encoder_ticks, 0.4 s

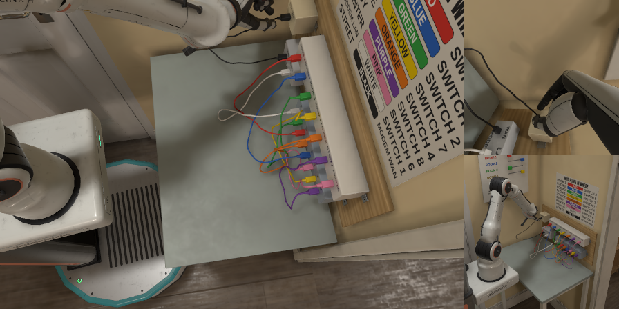R joints -21 20 117 -41 -29 -10, 685 301 250, 71 0 -70, 14 98 14, 4, tips 21 48 177, 22 85 178, 9 62 105, -14 57 93, -30 55 85. Torso joints 556. Camera 451 -270 920, 7 32 -95, 97 -24 -1
1813,2277,3381,1579,1714,1936,4,21,48,177,22,85,178,9,62,105,-14,57,93,-30,55,85,556

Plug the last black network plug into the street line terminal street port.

1873,2173,3451,1397,1719,2061,4,21,47,176,22,85,178,9,62,105,-14,57,94,-30,55,85,556
